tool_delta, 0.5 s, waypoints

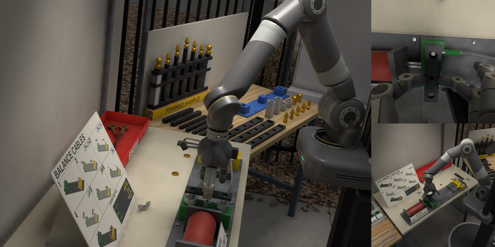R 174 805 1485, 2 100 3, 16 -3 99, 23, tips 0 -26 159, 30 95 176, 0 20 161, -30 95 176. Camera 1751, 5 38 93, 99 -13 0

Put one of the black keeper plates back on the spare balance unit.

R499500524501500500485t500515492i500500500m500477486r500500500
